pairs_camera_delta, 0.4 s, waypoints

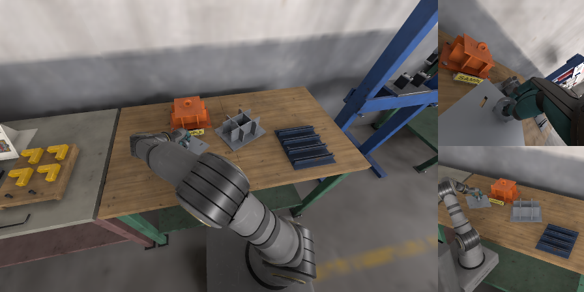R -134 -12 687, 15 42 89, 57 -78 27, 0, tips 12 37 103, 19 42 104, 5 40 103. Base. Camera 695, 0 -61 -79

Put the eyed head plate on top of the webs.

position x=+77 y=-104 z=+71 rotation rx=+4.4 ry=-16.4 rz=-22.1 thumb thumb_x=+5 thumb_y=+25 thumb_z=-13 index index_x=-4 index_y=-16 index_z=-9 middle middle_x=-2 middle_y=-11 middle_z=-7 | base forward=+0 left=+0 turn_left=+0.0
